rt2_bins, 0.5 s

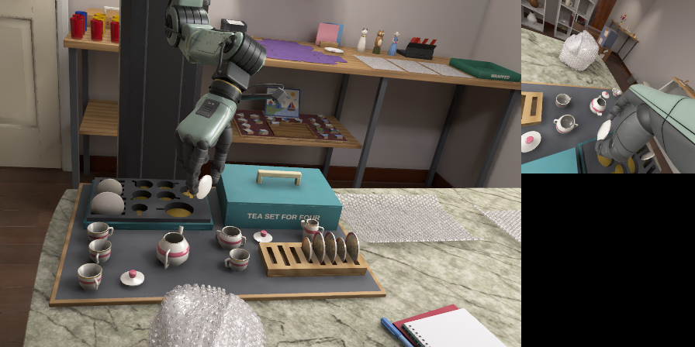R 620 -18 123, 1 1 -100, 65 -76 0, 28, tips 19 24 149, 20 87 150, 8 54 76, -14 51 68. Base. Camera 1435 -238 557, -84 34 -43, 31 94 14

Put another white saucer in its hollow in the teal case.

0 78 70 128 128 128 55 228 128 128 128 128 128 128 128 128 128 128 128 128 128 128 128
